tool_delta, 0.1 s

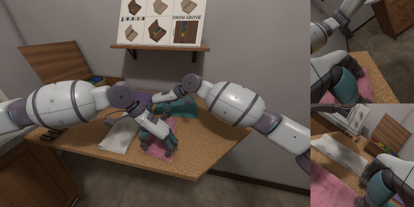R 5 400 528, -20 98 7, -94 -21 26, 37, tips 21 28 153, 30 86 154, 6 86 154. L 5 406 319, 3 100 2, -97 2 24, 68, tips 21 -13 154, 30 -101 154, 6 -102 154. Base. Head 10 32. Camera 1328, 0 52 85, 100 0 0

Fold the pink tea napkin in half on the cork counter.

R500505502500500500498t500502500i500500500m500500500 L499502501501500500487t501494499i500503500m500502500 B500500500 E499500
